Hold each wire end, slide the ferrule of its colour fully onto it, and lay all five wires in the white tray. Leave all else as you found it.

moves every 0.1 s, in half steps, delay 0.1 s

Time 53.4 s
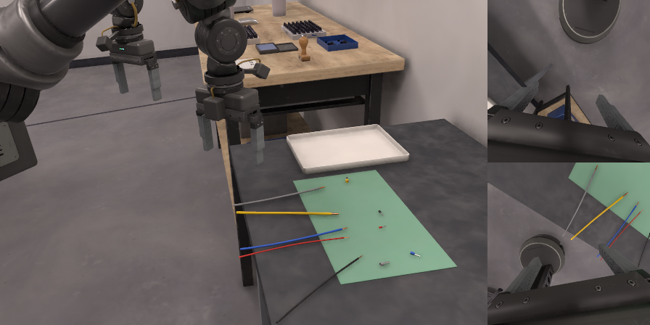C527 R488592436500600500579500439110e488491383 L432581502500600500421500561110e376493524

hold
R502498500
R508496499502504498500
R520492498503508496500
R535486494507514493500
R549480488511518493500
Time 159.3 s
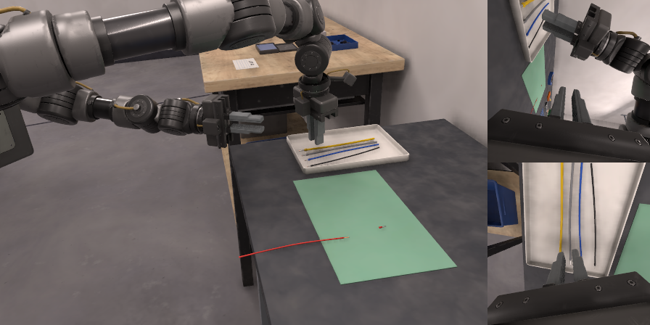C527 R536613489504599513553509416015e497526433 L504592472592500461500400500014e378584514

R515500413491396489500e518490431
R515500413491394491500e515494430
R515500411491394493500e512496436
R515498413491394493500e509498440
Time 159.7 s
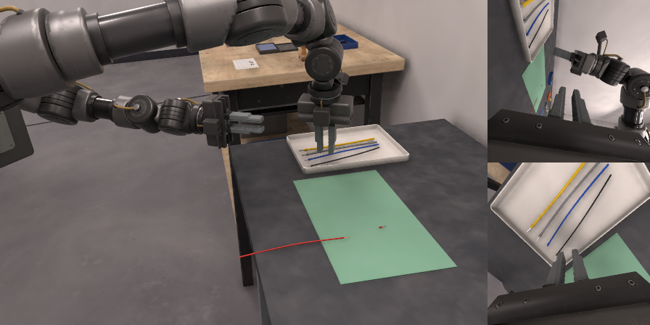C527 R539613472503599509596499472015e501523419 L504592472592500461500400500014e378584514

R515498411493394495500e507496441
R515500413493394495500e505498441
R515498413493394495500e503500443
R515500411493394495500e501500445
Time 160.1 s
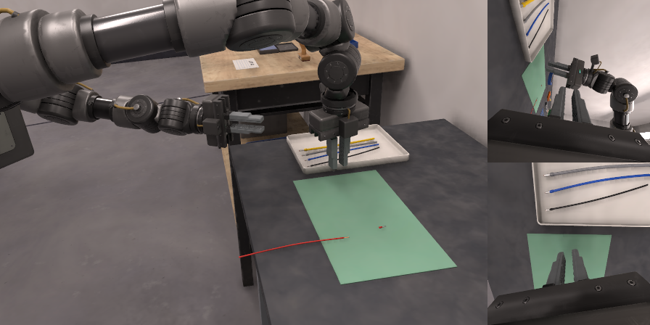C527 R542612454502600506589496546015e502522406 L504592472592500461500400500014e378585514

R515498413494394497500e499500448
R515498413494394499500e498500450
R515500413494396499500e498506452
R516504417496404499500e496506452
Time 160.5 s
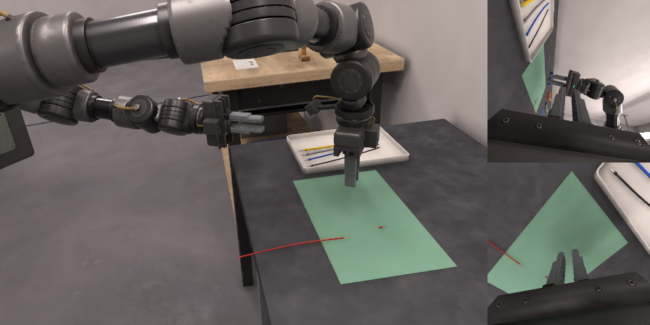C527 R545612438501600503542497591015e502522395 L504592472592500461500400500014e378585514

R514512422496422500500e497510460
R513518430498442500500e496512464
R511524442498466500500e497516472
R508528455498484498500e497520478
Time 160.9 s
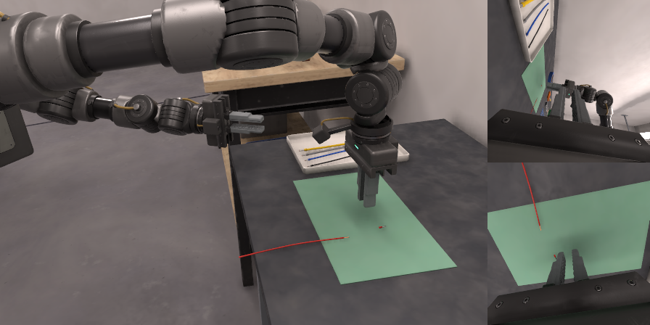C527 R549614420500600501477499597015e502524386 L504592471592500461500400500014e378584514

R506520471e500516484
R503514479500498500500
hold
hold
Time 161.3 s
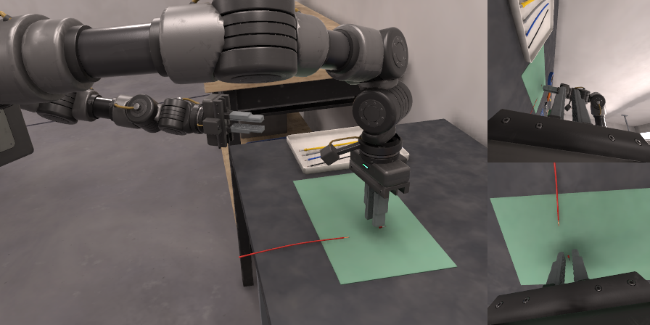C527 R550619413500600500470500595015e501527383 L504592472592500462500400500014e378584513

hold
hold
hold
R502506502
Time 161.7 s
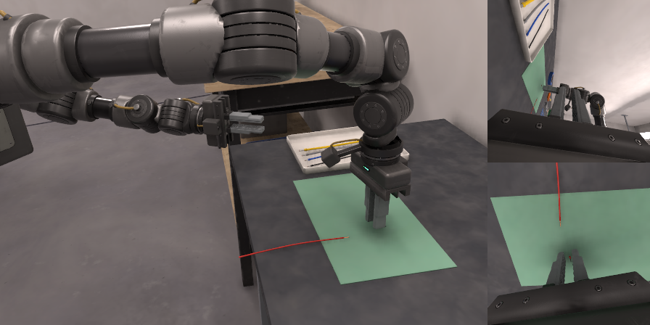C527 R550619412500600500470500595015e501528382 L504592472592500461500400500014e378584513

R506514501
R504516501
R502512502e500518502 L500500500
R500508502e500516500
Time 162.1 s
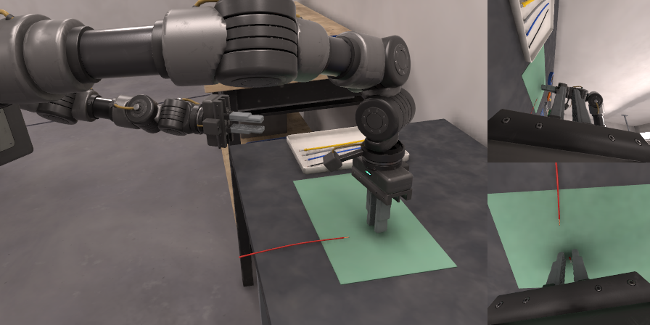C527 R551622413500600500470500595015e502529384 L504592472592500461500400500014e378584513

R500506500e502504500
R500502500e500498502
hold
hold
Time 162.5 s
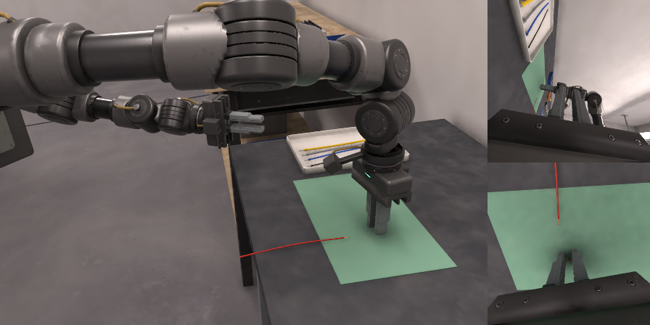C527 R551623413500600500470500595015e502530384 L503592472592500461500400500014e378584514

R500500500500500500486
hold
hold
R498502500
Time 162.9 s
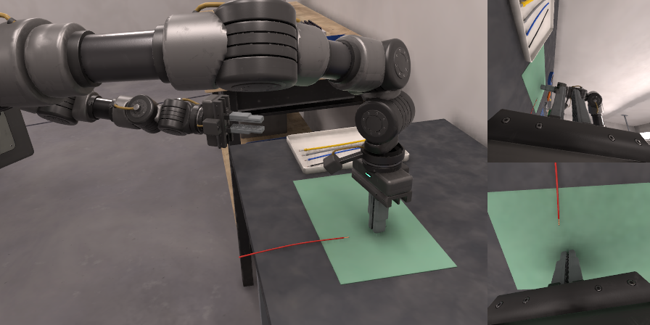C527 R551623413500600500470500595003e502530384 L504592471592500461500400500014e378585514

hold
hold
R498492500500504500500
R497480504500508502500
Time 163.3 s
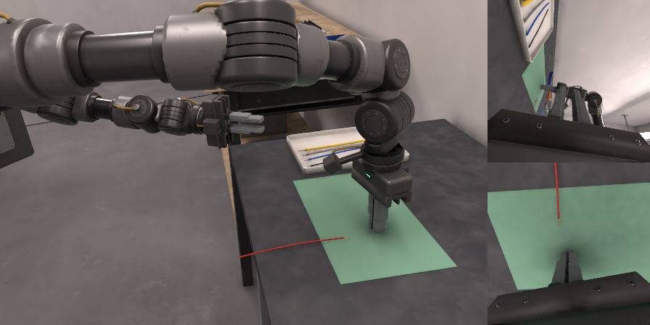C527 R551623413500600500470500595003e502530384 L504592471592500461500400500014e378585514

R492466519500522504500
R484456536499538504500
R472452564499558506500
R461452590499576510500e504476550
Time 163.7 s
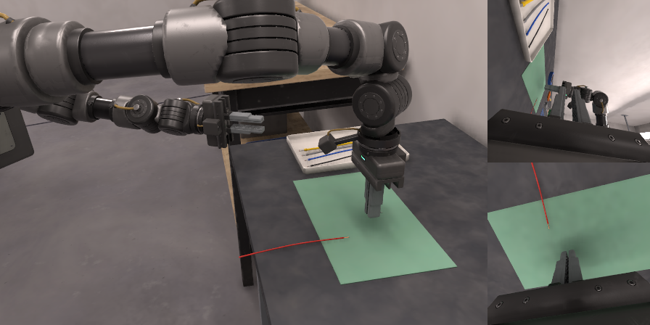C527 R550617416498600500485499599003e502528385 L504592471592500461500400500014e378585514

R453458609498590512500e505468572
R450462617494598513500e502466584
R449466621492600513500e499472589
R449468621492600513500e495478589
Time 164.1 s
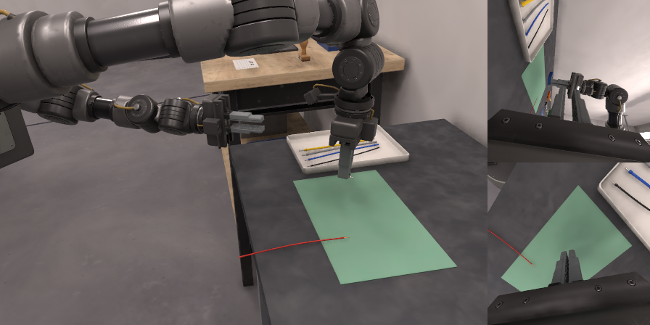C527 R541608437492600501544503590003e502522397 L504592472592500461500400500014e378584514

R449466621490600515500e488470598
R446466620488598516500e482470599
R440464614486598514500e481476587
R432464601484594514500e480480569
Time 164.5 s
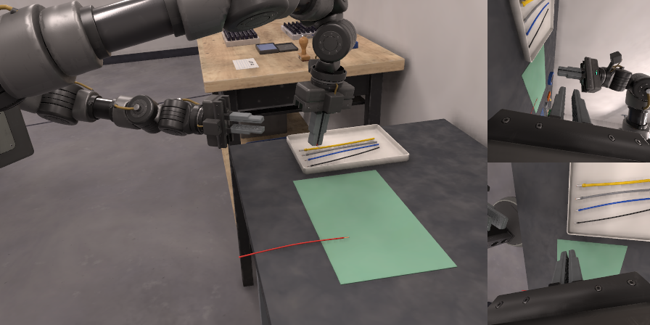C527 R529600465482598503593516532003e500517417 L504592471592500461500400500014e378584513

R421468580484586514500e485478540
R416474557485572512500e492478513
R423480532489554509500e500486488
R439486514493536507500e503490477
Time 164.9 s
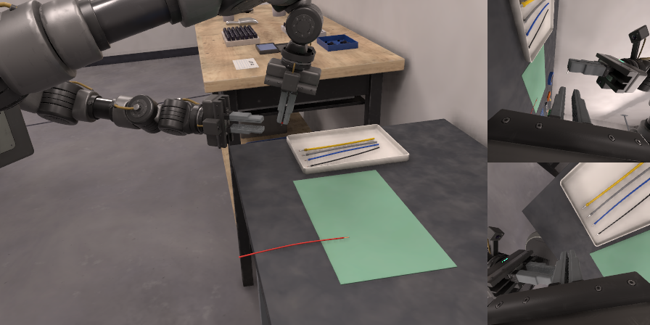C527 R513594480476597504593524474003e497512426 L504592472592500461500400500014e378584514

R460494503497518504500e503494479
R480498499e502496486
R492500499e501498494
hold
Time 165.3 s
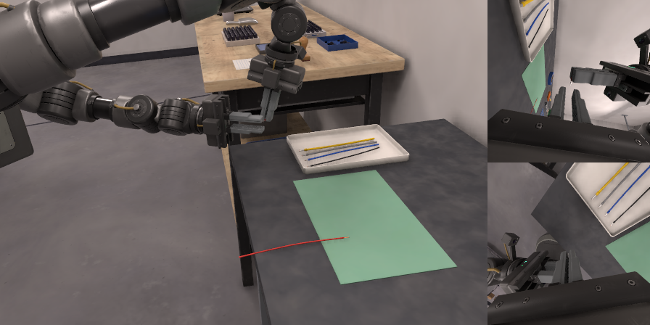C527 R505593481474596504589526463003e498511423 L504592471592500461500400500014e378584514

hold
hold
R497498492
R494496487
R494496485
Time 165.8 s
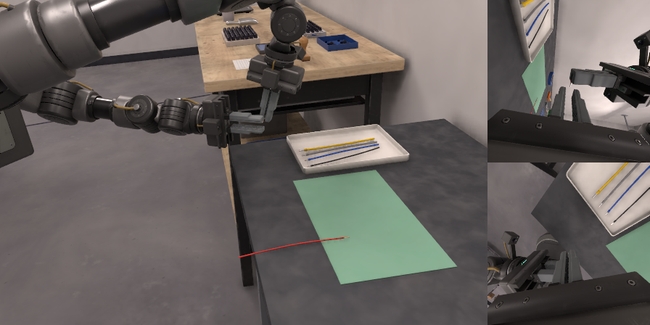C527 R505593480474596504589526463003e498510422 L504592472592500461500400500014e378584513

R494498487
R495500491
hold
hold
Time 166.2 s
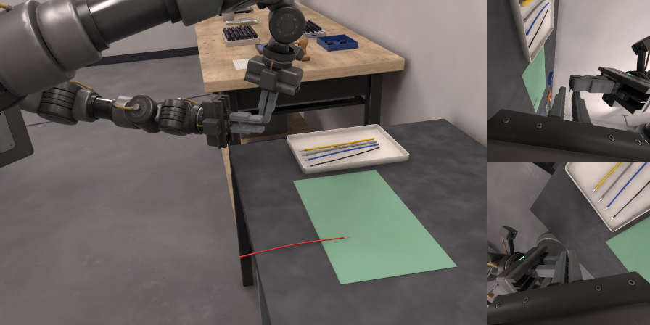C527 R504593478474596505589526463003e498510419 L504592471592500461500400500014e378584513

L498500500500500500487
hold
R500500498
hold
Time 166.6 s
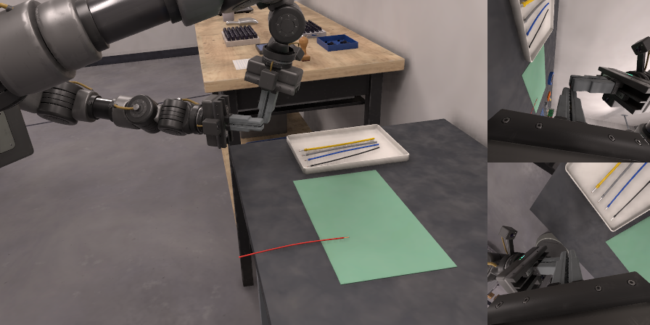C527 R504593478474596504589526463003e498510419 L503592471592500461500400500001e378584514

hold
hold
R498498500500502500511
hold
R500500500500500500500 L500498500
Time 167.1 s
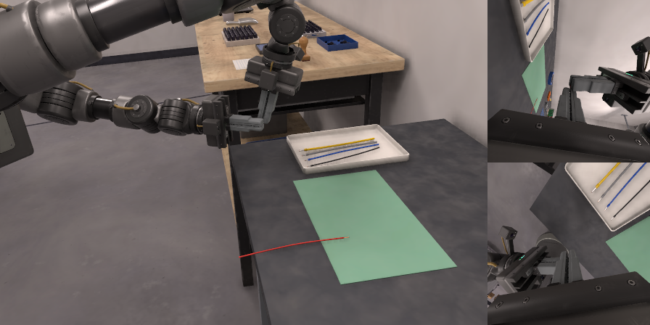C527 R504593478474596505589526463007e499510419 L503592471592500461500400500001e378584514

hold
R502500502
R505498507500498500500
R519498508502490498500
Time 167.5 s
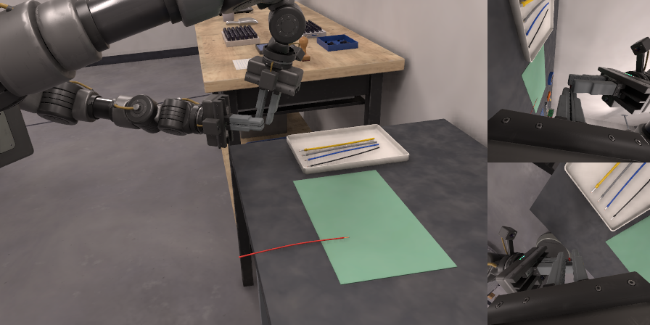C527 R504593478474596505589526463014e499511419 L504592471592500461500400500001e378584514

R541498507505476495500
R561502490509458493500
R575508468513438488500
R573516438516422486500
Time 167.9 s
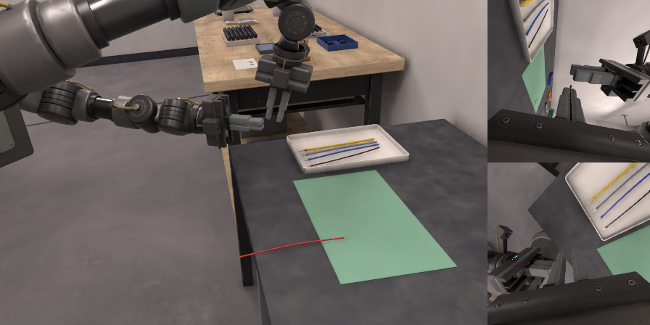C527 R512593478475597504595525479014e497510423 L503592471592500461500400500001e378584514

R560524412516412484500
R541532390516406484500e518508405
R525538378514402484500e518518383
R516540373512400484500e512528373
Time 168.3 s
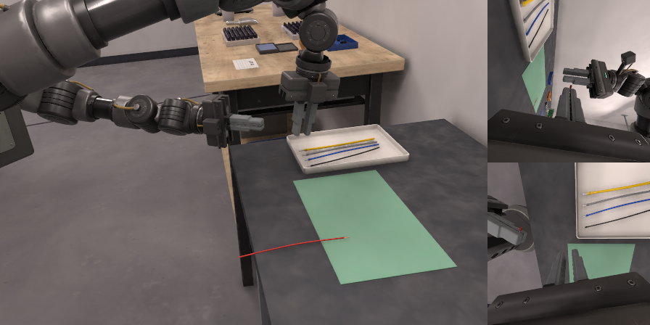C527 R524597462484599503591514538014e499509413 L504592471592500461500400500001e378584514

R514540373508400485500e505536376
R514540373506402485500e497542381
R513540375504404485500e490546386
R511542382500414488500
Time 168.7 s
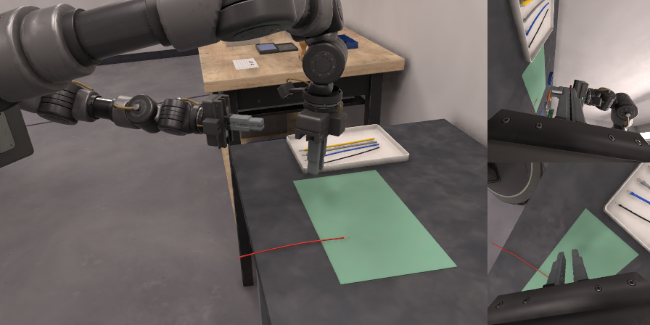C527 R528606436493600501545502589014e501516387 L504592471592500461500400500001e378584514

R511544394499432490500
R510540416499454494500e481540428
R506536435500476498500
R502528455500490498500
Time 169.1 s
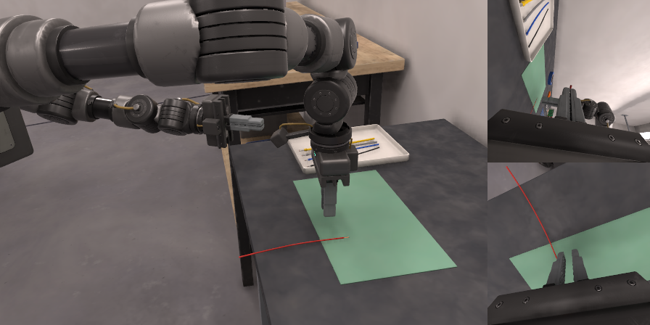C527 R530615414499600500497500600014e497525368 L503592471592500461500400500001e378584514

R503520473
R500510488
R500504496
hold
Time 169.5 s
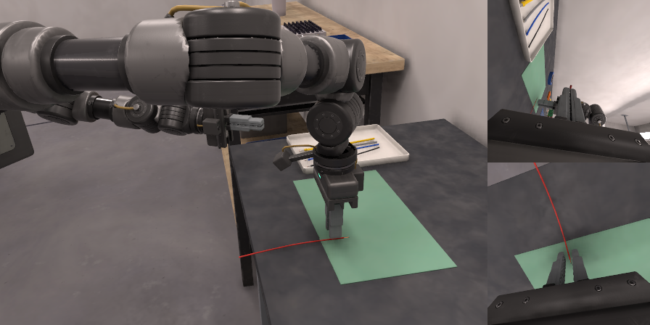C527 R531619407500600500493500600014e495528363 L504592471592500461500400500001e378585514

hold
hold
R498504500
R498512500
R498516500
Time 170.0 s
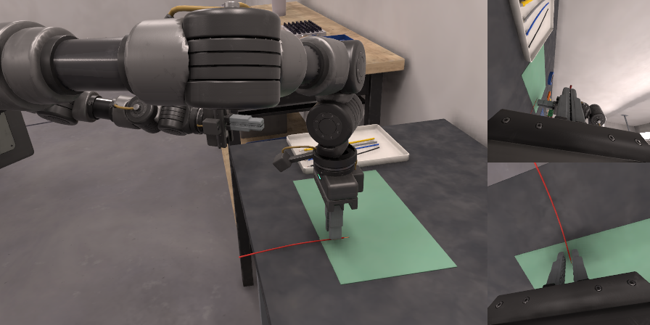C527 R531620407500600500493500600014e495528363 L504592471592500461500400500001e378585514

R500514500e502512500
R500508500
R498506498
R500502500500500500500
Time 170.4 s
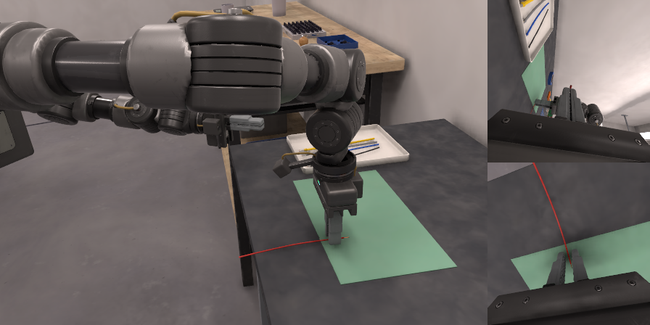C527 R530623407500600500493500600014e495530363 L504592471592500461500400500001e378584514

hold
hold
R500502500500500500486
hold
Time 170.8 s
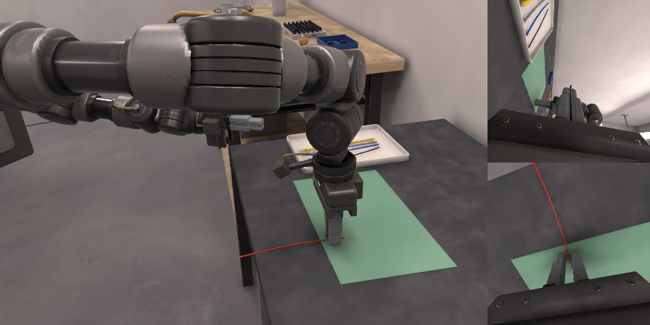C527 R530623407500600500493500600014e495530363 L503592471592500461500400500001e378584514

hold
hold
hold
hold
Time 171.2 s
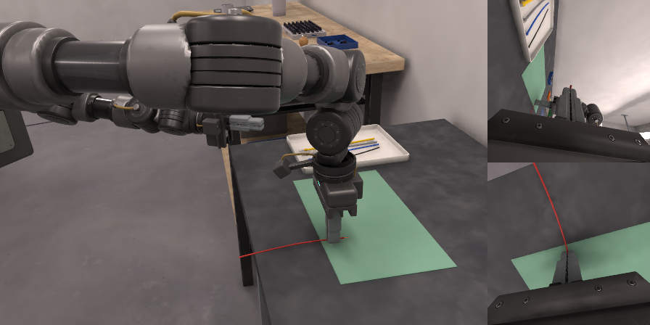C527 R530623407500600500493500600002e495530363 L503592471592500461500400500001e378584514

R496492500500502500500
R492480501
R486458504500506500500
R483444506500512502500
R485436526500522504500
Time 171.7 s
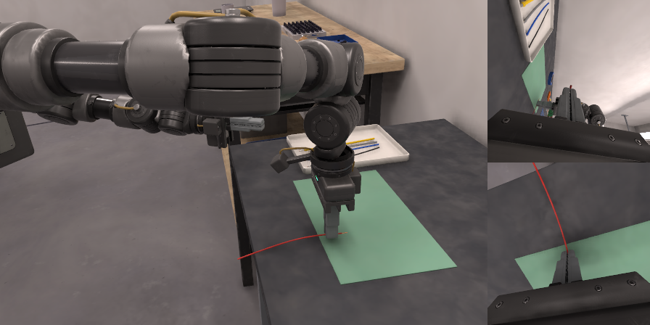C527 R529619407500600500495500600002e495530362 L504592471592500461500400500001e378584514

R492440551501534506500
R504452584501550506500
R514464609501562508500e531462599
R517474623499568510500e529458621
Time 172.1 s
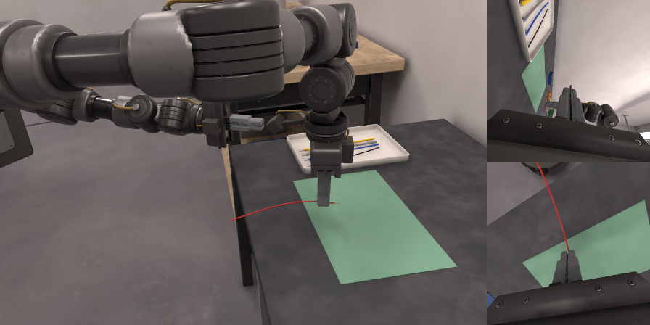C527 R528607417497600501519499598002e497525368 L503592471592500461500400500001e378584514

R522476628500572512500e523464632
R523478632498574512500e514472641
R523478634497574510500e505480649
R523478634495574511500e492488658
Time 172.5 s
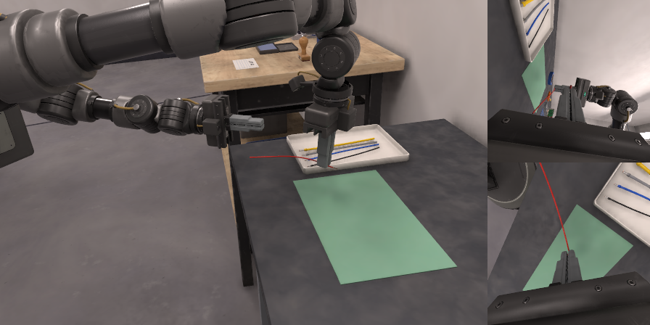C527 R531602439491600503559502581002e502518394 L503592471592500461500400500001e378584514

R520478628493576511500e478500666
R503478621494576513500e469504651
R479478607494574513500e468502613
R446480583492574513500e482490549
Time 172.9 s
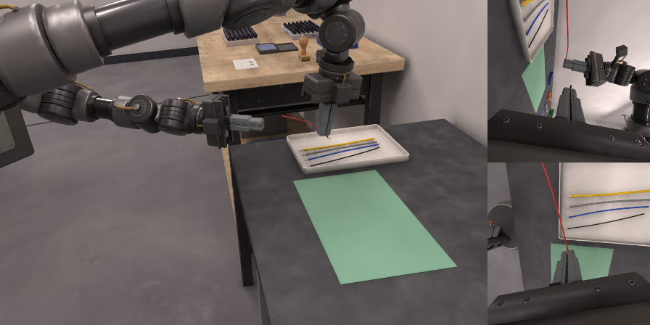C527 R535598469484598506593513533002e498517427 L504592472592500461500400500001e378584514

R417480563490574513500e497474494
R402482540490566513500e510476454
R402484524491556511500e513478444
R421488510495540509500e512486450
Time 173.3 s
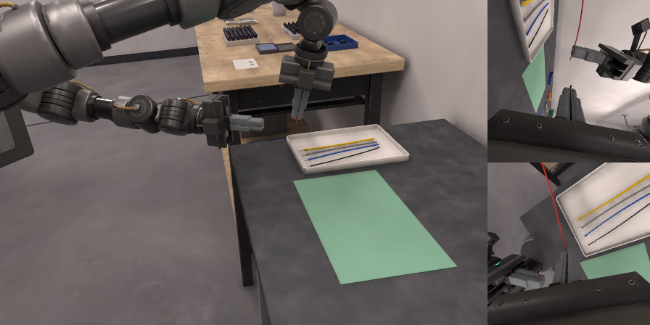C527 R520594484478597508596523483002e496514431 L503592471592500461500400500001e378584514

R442494501497524506500
R465496496
R481498494
R491500495500500500500
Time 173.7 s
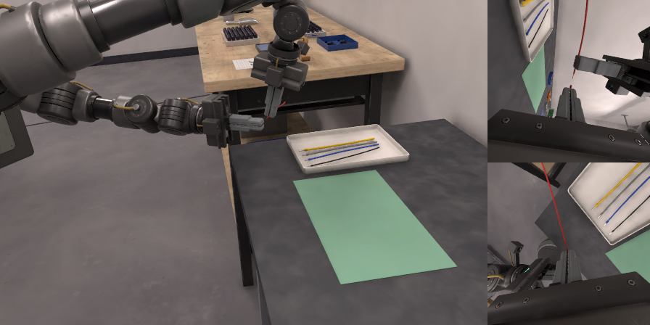C527 R508592485476597510589526463002e498512423 L503592471592500461500400500001e378585514

hold
hold
hold
L498500502
L499500504
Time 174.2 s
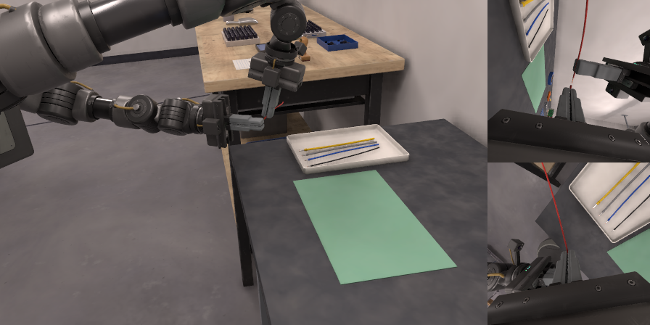C527 R507592484476597510589526463002e498512422 L504592471592500461500400500001e378585514

hold
hold
hold
L500500504
L501500506
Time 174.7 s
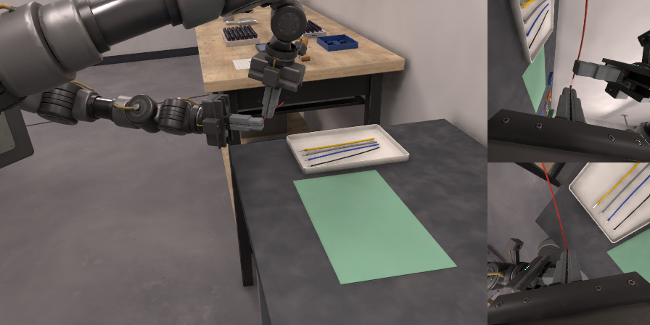C527 R507592484476597510589526463002e498512422 L503592472592500461500400500001e378585514

L503500508
L503500508
hold
L500500504
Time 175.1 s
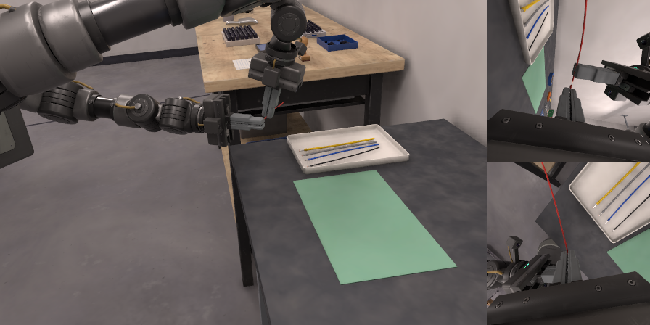C527 R507592484476597510589526463002e498512422 L504592473592500461500400500001e378584514

hold
hold
hold
L500500504
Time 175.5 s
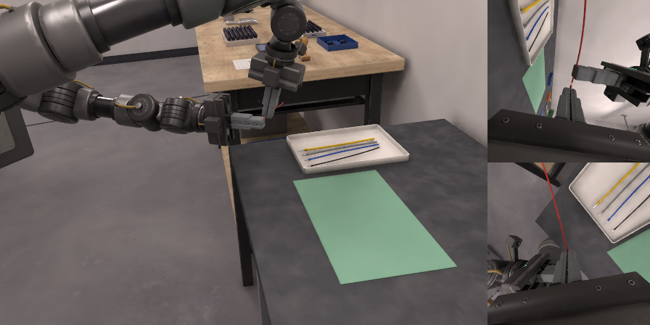C527 R507592484476597510589526463001e498512422 L504592474592500461500400500001e378584514

L503500508
hold
L500498502500500500510
L500500500500500500507
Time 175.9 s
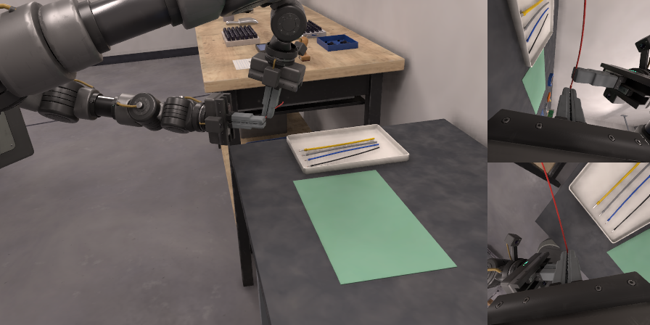C527 R507592484476597510589526463001e498512422 L505592475592500461500400500001e379583514

hold
hold
hold
L501498506
L503498512
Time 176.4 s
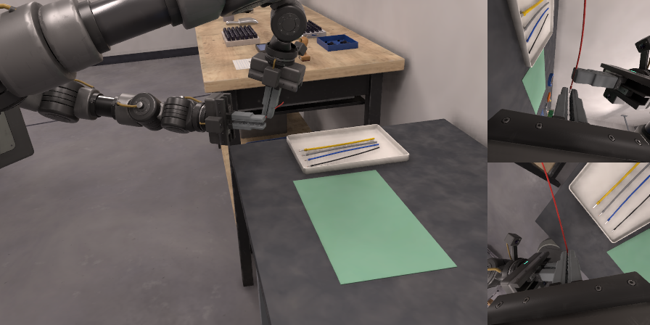C527 R507592484476597510589526463002e498512422 L505592475592500461500400500006e379583514

hold
L500500504
hold
L500500500500500500497
hold
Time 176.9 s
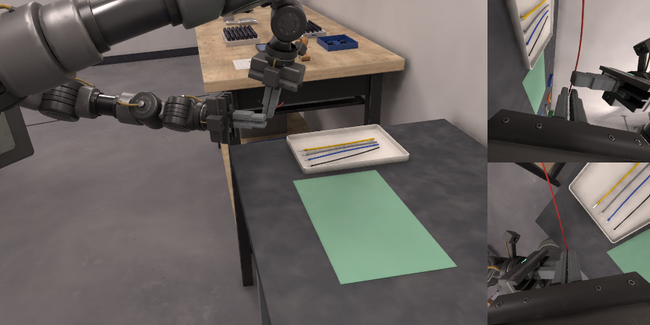C527 R507592484476597510589526463002e498512422 L505592476592500461500400500006e379583515

hold
hold
L500498502
L500498504
L503498508500500500506
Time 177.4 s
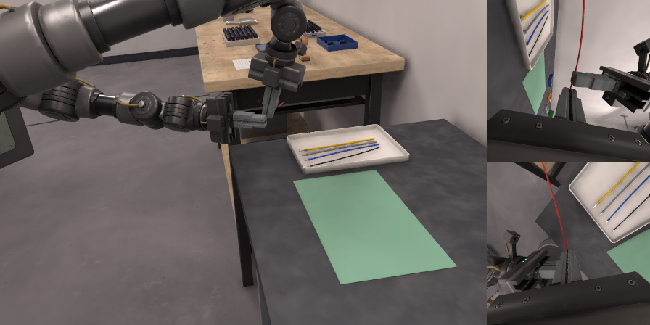C527 R507592484476597510589526463001e498512422 L505592476592500461500400500003e379583515

L503500512
L504500514
L503500512
L503500508
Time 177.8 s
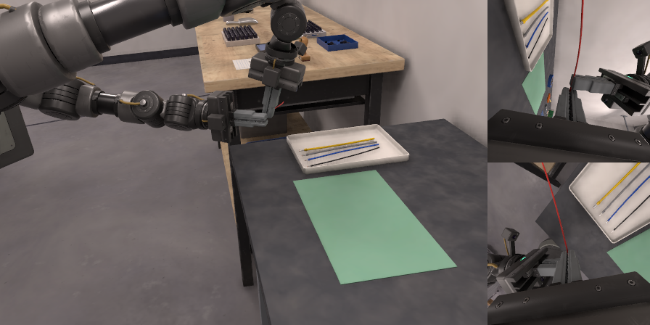C527 R507592485476597510589526463002e498512422 L506592478592500461500400500003e380582515

hold
hold
hold
L500500502500498500490
L500500502500498500511
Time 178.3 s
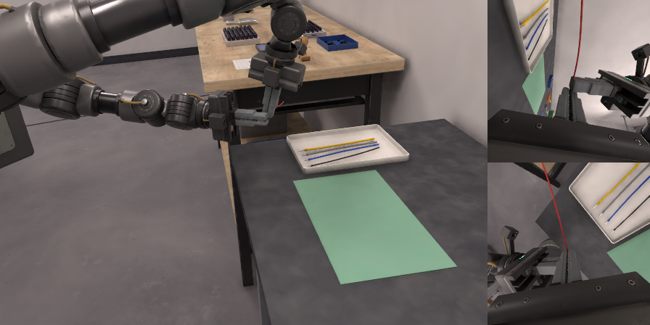C527 R507592485476597510589526463001e498512422 L506592479592500461500400500003e380581515

hold
L500500502500500500500
hold
R500500498 L498498498
R506500497500502500500 L497498492
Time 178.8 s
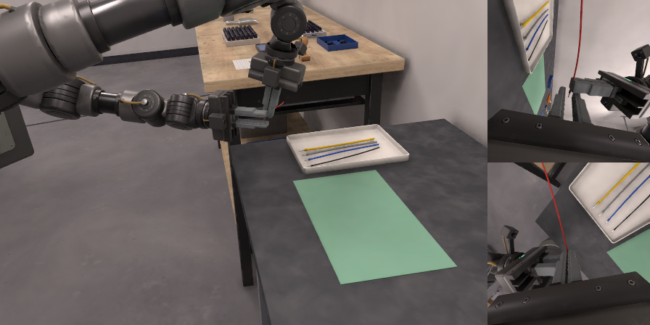C527 R507592485476597510589526463002e498512422 L506592479592500461500400500014e380581515

R516500498498504500500 L494500485
R529504502498512498500 L491500473
R535508508496524497500 L488500467
R542516517493542493500 L488500471
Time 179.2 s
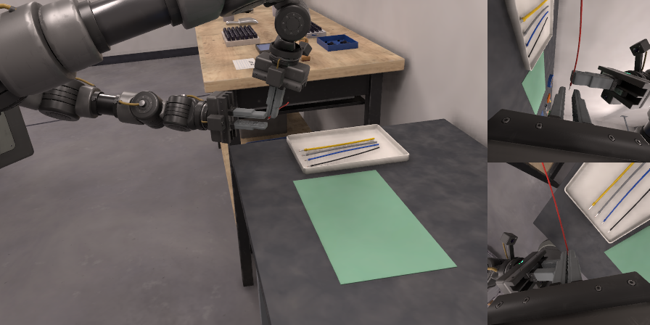C527 R510593484477597510588525459002e498513423 L505592476592500461500400500014e379583514

R543524525491558489500 L491500477
R542532531490574487500 L495500489
R541536537494582487500
R541538539496584486500
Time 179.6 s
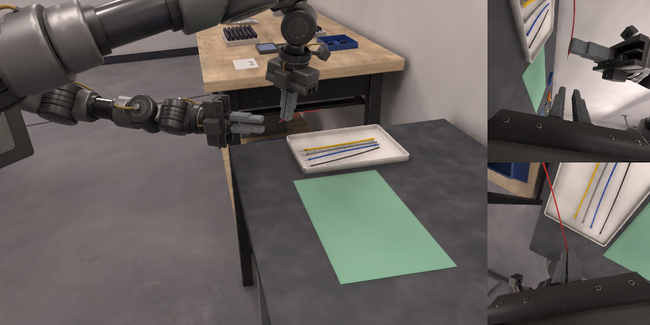C527 R518597489487599511567517428002e497517428 L504592471592500462500400500014e378585514

R539540539499580488500e494532531
R535544538501568490500e490528535
R533546534503550492500e489534538
R528548531503530494500
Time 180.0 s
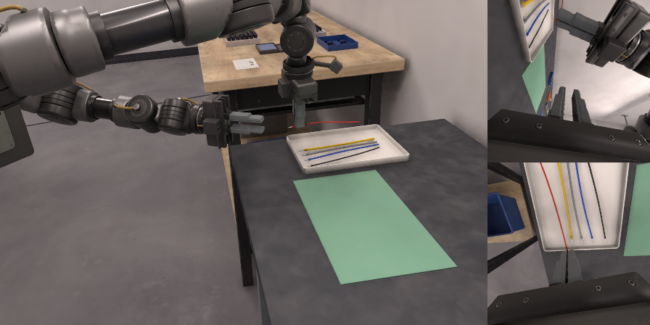C527 R526606496501599513520512403002e496524436 L504592472592500462500400500014e378584513

R524544527501514496500
R516534518
R509520511
R502510504502500500500
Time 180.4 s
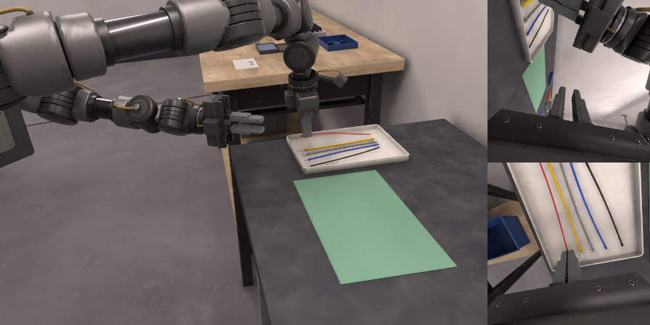C527 R531615502506599513506512401002e492531444 L504592472592500461500400500014e378584513

hold
hold
hold
hold
